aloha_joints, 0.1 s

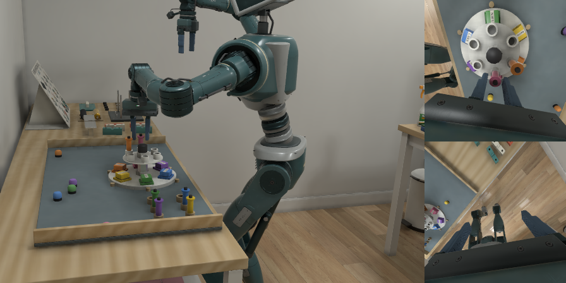R joints 139 42 -109 106 -52 96 -120, 378 -174 389, 0 0 -100, 0 -100 0, 110. L joints 51 73 -53 126 -98 96 -24, 349 308 140, -1 0 -100, 96 29 -1, 32. Torso joints 401. Base. Camera -329 1688 557, 29 -92 -27, -95 -31 4
[0.895, 1.273, -0.920, 2.200, -1.715, 1.683, -0.415, 0.29, 2.421, 0.734, -1.899, 1.849, -0.912, 1.672, -2.099, 1.00, 0.401, 0.000, 0.000, 0.000]

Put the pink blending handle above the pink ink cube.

[0.893, 1.274, -0.920, 2.202, -1.718, 1.681, -0.414, 0.32, 2.421, 0.734, -1.899, 1.849, -0.912, 1.672, -2.099, 1.00, 0.401, 0.000, 0.000, 0.000]
